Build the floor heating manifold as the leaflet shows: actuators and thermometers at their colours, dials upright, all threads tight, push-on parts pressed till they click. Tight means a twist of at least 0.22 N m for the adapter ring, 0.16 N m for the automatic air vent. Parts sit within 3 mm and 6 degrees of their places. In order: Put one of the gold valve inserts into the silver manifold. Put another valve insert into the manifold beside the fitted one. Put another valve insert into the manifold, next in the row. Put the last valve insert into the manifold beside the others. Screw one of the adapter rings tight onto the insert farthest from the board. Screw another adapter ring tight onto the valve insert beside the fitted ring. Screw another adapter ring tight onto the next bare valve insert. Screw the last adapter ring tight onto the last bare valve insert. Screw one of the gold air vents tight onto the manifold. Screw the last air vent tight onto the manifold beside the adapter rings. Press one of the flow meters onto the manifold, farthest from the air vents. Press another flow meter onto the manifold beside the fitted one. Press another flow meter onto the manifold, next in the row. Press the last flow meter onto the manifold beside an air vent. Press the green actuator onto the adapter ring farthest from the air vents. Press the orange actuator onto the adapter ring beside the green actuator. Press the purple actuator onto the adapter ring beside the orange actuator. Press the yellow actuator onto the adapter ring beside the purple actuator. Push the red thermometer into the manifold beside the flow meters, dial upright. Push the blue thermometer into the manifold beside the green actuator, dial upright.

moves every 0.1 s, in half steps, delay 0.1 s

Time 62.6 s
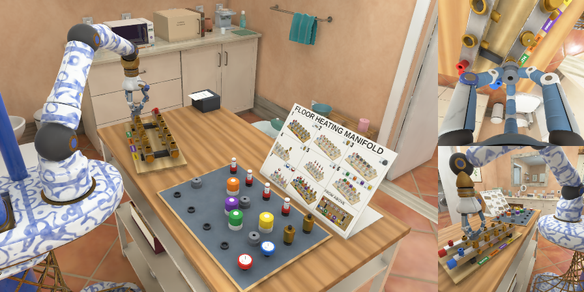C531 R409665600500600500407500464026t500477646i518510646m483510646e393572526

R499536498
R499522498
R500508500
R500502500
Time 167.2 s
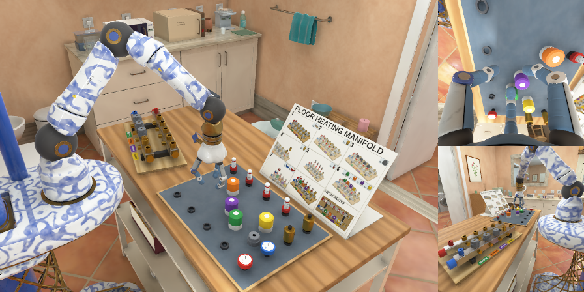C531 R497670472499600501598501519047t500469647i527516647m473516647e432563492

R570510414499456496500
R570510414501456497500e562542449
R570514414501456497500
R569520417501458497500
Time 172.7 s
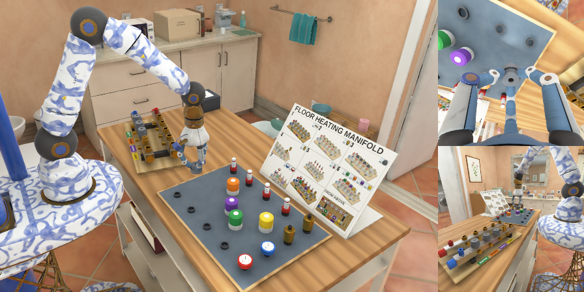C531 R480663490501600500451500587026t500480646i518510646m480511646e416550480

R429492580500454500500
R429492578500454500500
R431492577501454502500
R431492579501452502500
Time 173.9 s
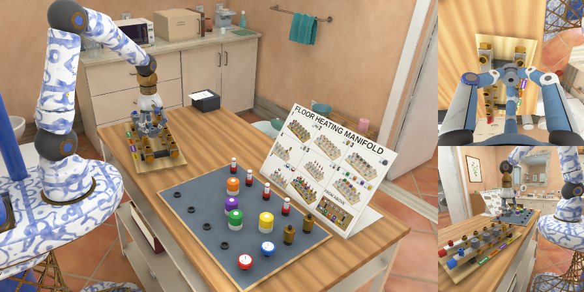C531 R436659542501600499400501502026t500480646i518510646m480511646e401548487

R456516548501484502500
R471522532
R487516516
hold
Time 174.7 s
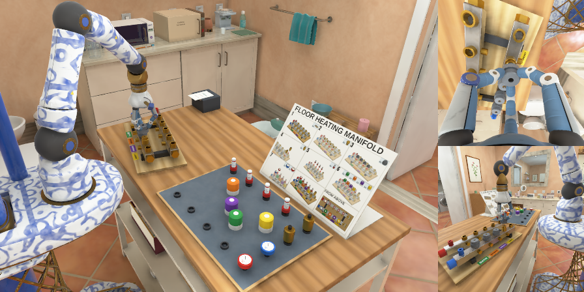C531 R426662554500600499401500489026t500480646i518510646m480511646e400550495

R504524499501500502500
R504538499
R502546499
R499542498
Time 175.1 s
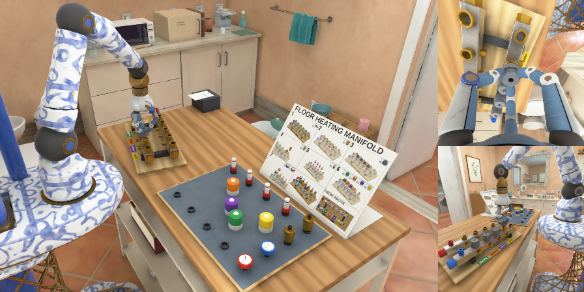C531 R427667554499600500401499488026t500480646i518510646m480511646e402552497

R499530498
R500514500
hold
R502504499
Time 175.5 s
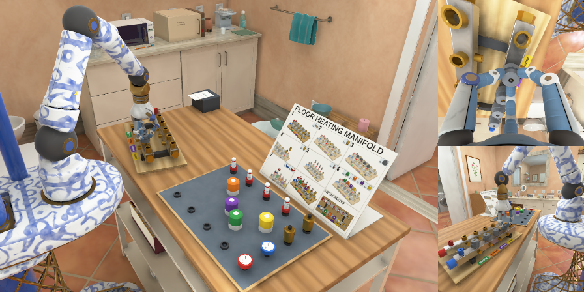C531 R427673553499600500401499488026t500480646i518510646m480511646e403554500

hold
R502504499500508500500
R500504500500546500500
R500504500500586500500
R499504498498606501500
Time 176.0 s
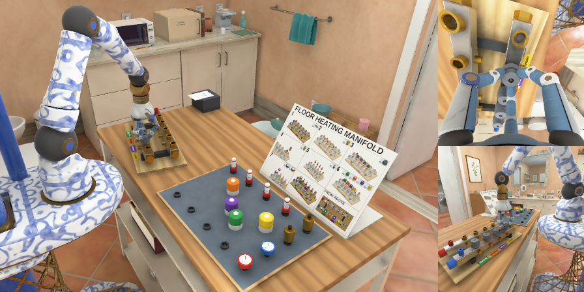C531 R427673553499600500400499502026t500480646i518510646m481511646e403554500

R499504498498610501500i479491489m520488489
R498504501498610501500e473504514
R498504501496610501500
R498506501496612501500
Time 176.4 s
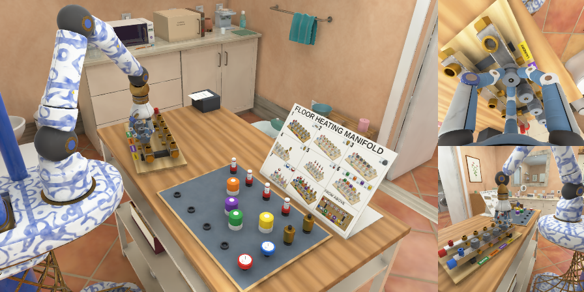C531 R426673553499600501431499572026t500480646i518510646m481512646e398554502

R498506501498612501500
R497506499498610501500
R498506501496610501500e473506519
R498506501496610501500
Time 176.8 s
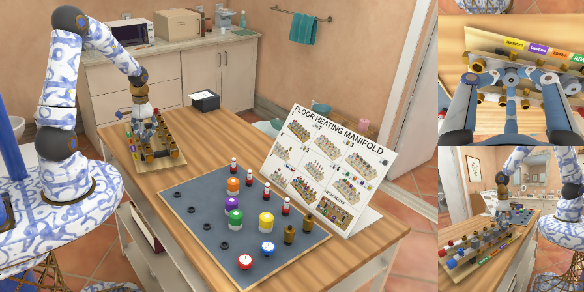C531 R426673554499600501504499600026t500480646i518510646m481512646e394554504

R496506501496612501500
R498506501499612503500
R499506503499610503500i478492489m519487490
R499506503497610503500e468514523
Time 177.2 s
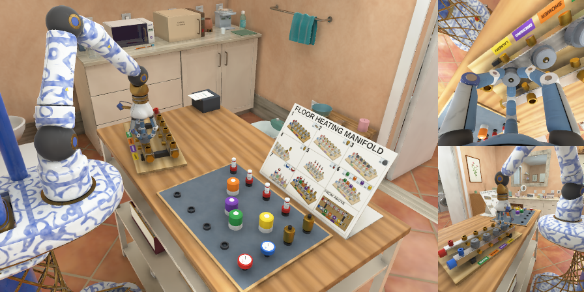C531 R426673554500600501575500566026t500480646i518510646m481512646e388555507

R499508503496612501500
R499508503496612501500
R499508503499610503500
R501508502499610503500
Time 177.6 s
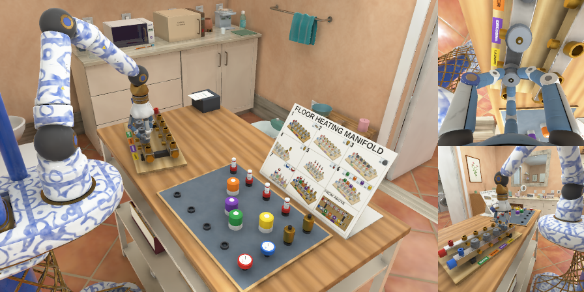C531 R426673554500600500600500491026t500480646i518510646m481512646e382558511

R501508502498610501500
R501510502498610501500e464526524
R500510500499612503500e463528527
R500510500497612503500
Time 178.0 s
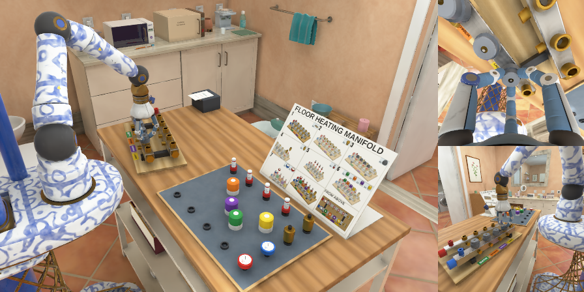C531 R427673554500600500570500429026t500480646i518510646m480511646e375561515

R500510500496610501500i480488489m520488489
R500510500498610501500
R500510500498602501500
R500510500499566503500
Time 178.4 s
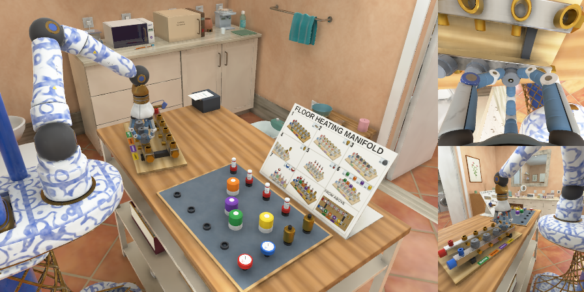C531 R427673554500600500487500401026t500480646i518510646m480511646e368566519

R501510502501526502500
hold
hold
Rt500508497i489495496m510494496
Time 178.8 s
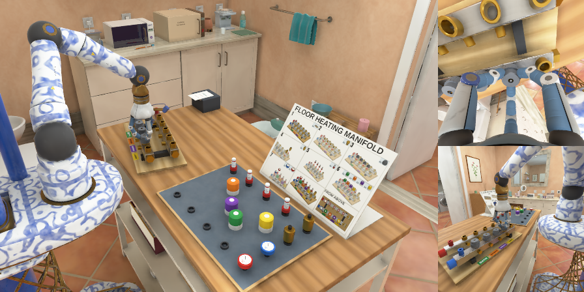C531 R427673554499600500459500409026t500480646i518510646m480511646e366568521

Rt500501500i499500500m501500500
R501508502t500499500i501500500m499500500
Rt500498500i502500500m499501500
R500508500t500497500i502501501m499501500
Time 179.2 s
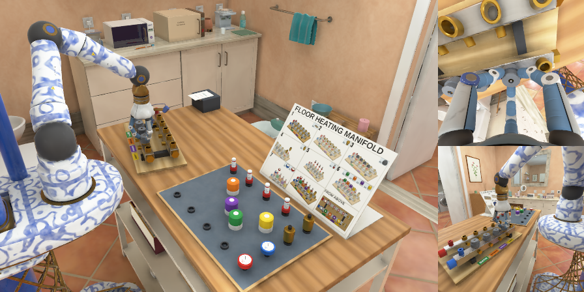C531 R427673554499600500459500409029t500479646i518511645m479513646e366569521

R500506500500500500500t500497500i503501501m498501500
Rt500493500i507504501m495503500
Ri509505502m494503501
Ri509505502m494503501
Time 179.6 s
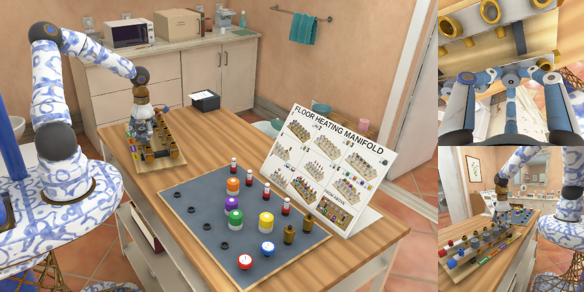C531 R427674554499600500459500409037t500473646i522513646m476514646e366569521

Rt500499501i503502501m498501501
Rm501499500
Ri498499500
R500498500500476500500
R498496501502432499500e515486488
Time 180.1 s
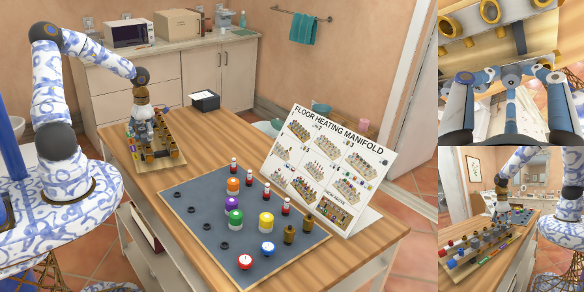C531 R427674554499600500459500409045t500471647i527516647m473515647e366569521

R498496501502400499500
R498496501502390499500
R499496503502390499500
R498496501502390499500
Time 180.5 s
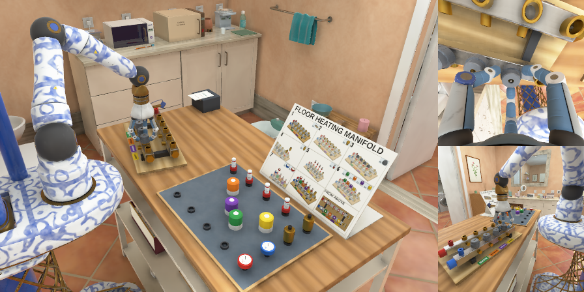C531 R427673554499600500521500402043t500471647i526515647m474515647e371564518

R497496499503390501500
R499498498503390501500
R500498500502390499500e528484483
R497498499502390499500
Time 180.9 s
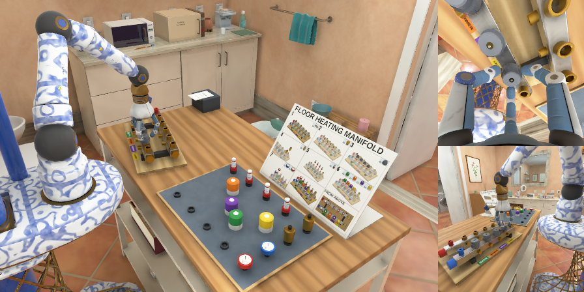C531 R426673554499600500585501448043t500471647i526515647m474515647e378559513

R497500499502390499500
R502500499502390499500
R502498499502390499500
R499498498502390499500e525492486
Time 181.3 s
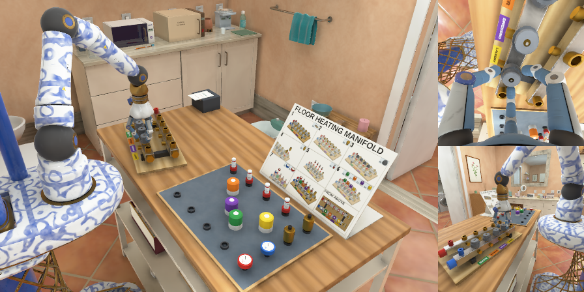C531 R426673554500600500599500517043t500471647i526515647m474515647e385556509

R499500498502390499500
R500500500500390500500
R502498499500390500500
R502498499500390500500
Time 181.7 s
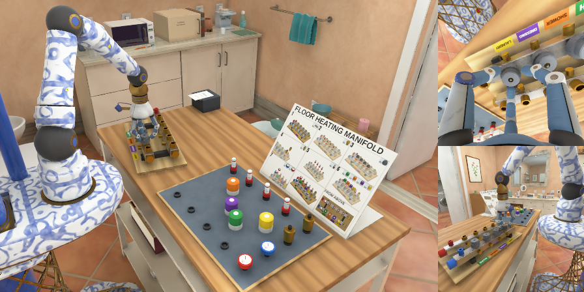C531 R426673554500600500546500589043t500471647i526515647m474515647e390555506

R500500500502390499500
R500502500502390499500
R500502500500390500500t500506500i495497500m505498500e517500494
R500502500500390500500
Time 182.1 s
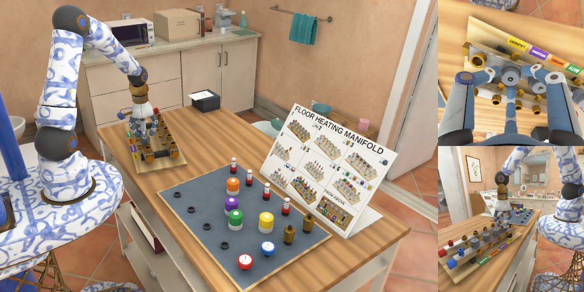C531 R426673554500600500467500594043t500471647i526515647m474515647e396554503

R500502500502414499500t500506500i495497500m505497500
R502502499502458499500t500501500i495497500m505497500
R500502500500488500500i495497500m505497500
Ri499499500m505497500
